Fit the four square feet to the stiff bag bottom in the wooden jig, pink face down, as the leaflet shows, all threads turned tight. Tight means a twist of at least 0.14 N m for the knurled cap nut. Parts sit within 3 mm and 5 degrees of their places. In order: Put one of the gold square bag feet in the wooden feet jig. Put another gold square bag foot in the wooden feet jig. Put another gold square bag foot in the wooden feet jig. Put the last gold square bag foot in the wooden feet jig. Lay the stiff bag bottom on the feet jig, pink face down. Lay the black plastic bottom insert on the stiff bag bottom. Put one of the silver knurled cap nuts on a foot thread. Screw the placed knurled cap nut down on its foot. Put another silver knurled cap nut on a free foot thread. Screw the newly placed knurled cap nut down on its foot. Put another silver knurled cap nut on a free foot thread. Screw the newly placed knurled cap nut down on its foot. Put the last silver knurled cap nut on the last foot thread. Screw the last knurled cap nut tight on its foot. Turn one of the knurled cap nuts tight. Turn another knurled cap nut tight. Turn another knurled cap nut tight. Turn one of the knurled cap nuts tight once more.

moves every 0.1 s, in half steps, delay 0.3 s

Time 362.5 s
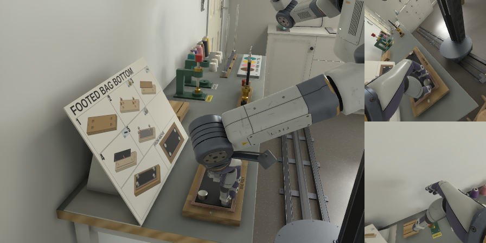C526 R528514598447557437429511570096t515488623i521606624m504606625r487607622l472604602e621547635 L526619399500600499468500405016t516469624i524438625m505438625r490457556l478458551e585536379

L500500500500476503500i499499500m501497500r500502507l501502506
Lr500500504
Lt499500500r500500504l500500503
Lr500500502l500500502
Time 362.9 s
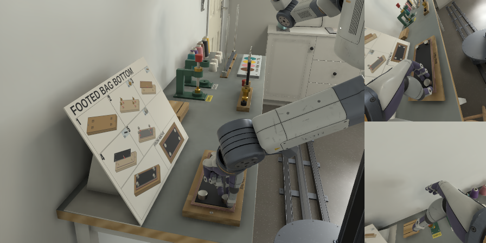C526 R528514598447557437429511570096t515488623i521606624m504606625r487607622l472604602e621547635 L526618399500600500513500401027t517474624i524431625m505432625r490458559l478460554e596533371

Lr500500502l500500502
hold
Lr500501502
hold
Lt500490500i500510500m500511500
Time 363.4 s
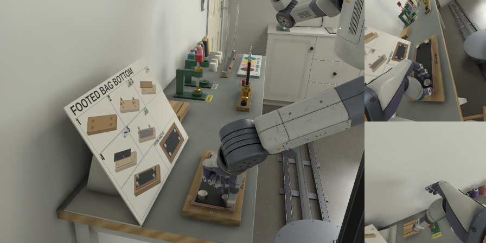C526 R527514598447557437429511570096t515488623i521606624m504606625r487607622l472604602e621547635 L526619399500600500514500401027t516474624i523432625m506432625r490459564l478460558e597533371

L502500501501500498500t500493499i500502500m500503500
Lt500497500i500503500m500503500
Lt500495498i500503499m500502499
Lt501483495i499510498m500509497r500500498l500500498
L500500503500502500500t503471489i498515495m499514494r500500497
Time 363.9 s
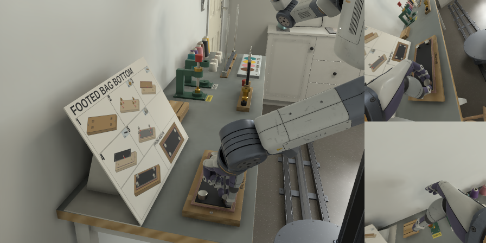C526 R527514598447557437429511570096t515488623i521606624m504606625r487607622l472604602e621547635 L526619399500600500514500401018t515469624i524437625m506437625r490460566l478461559e597533371

L499500502500508500500t504469487i498515495m499515493l501500497
L500498500500518500500r500500497
L499498502500528500500r500500497l501499498
L499498502500530500500t502471487l501499498
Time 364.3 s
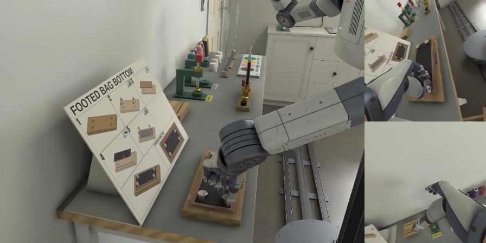C526 R527514598447557437429511570096t515488623i521606624m504606625r487607622l472604602e621547635 L526619399500600500513500401013t515468624i524440625m505439624r490460564l478461557e597533371

L500498503500530500500i496515494m501514494r500500497l500500498
L500498503500530500500l500500498
L500500503500530500500t498472488r500499497l500500498
L502500501500530500500
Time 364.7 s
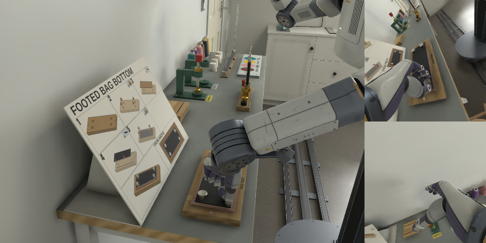C526 R527514598447557438429511570096t515488623i521606624m504606625r487607622l472604602e621547635 L526619399500600500494500400012t518466624i525440625m505440624r490460561l479460555e593534373

L502500501498530499500t496473488i498514494m500512494l500499498
L503498500498532499500t495474489i498514495m500511495r499499498
L503498500500532500500i498513495m500510495
L503500500500532500500t492475489r499499499l500499499
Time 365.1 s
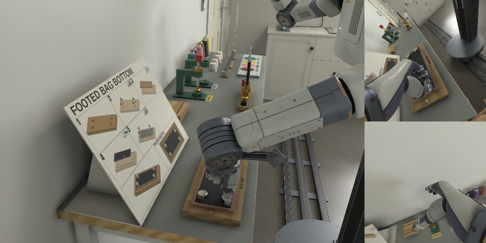C526 R527514598447557438429511570096t515488623i521606624m504606625r487607622l472604602e621547635 L526619400500600500476500403012t520467624i523439625m506440625r491459558l479460553e588536377

L503500500498530499500r500498499e477498520
L501500498498532499500
L501498498498524499500
L504498498500514500500t491474489i498514495
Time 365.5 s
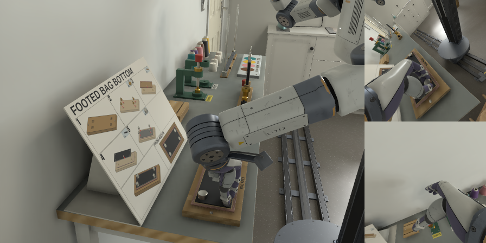C526 R527514598447557438429511570096t515488623i521606624m504606625r487607622l472604602e621547635 L526619400500600500453500412012t521467624i524439625m506441625r490458556l478458551e584537380

L504500498
hold
L504498498498500499500
Lt491474489
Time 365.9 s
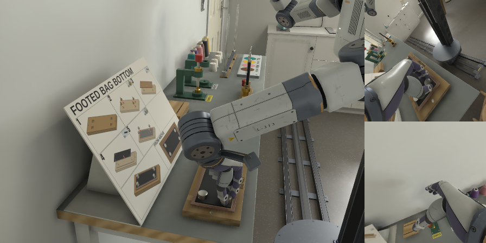C526 R527514598447557437429511570096t515488623i521606624m504606625r487607622l472604602e621547635 L525619400500600500441500419013t520467624i524438625m506441624r490457556l478458551e580537383

hold
L504500498500496500500t496481493i498511496m500507497
L504500498500474500500t498493498i499504499m500502499
L504500498498448499500t501501500i500499500m500499500
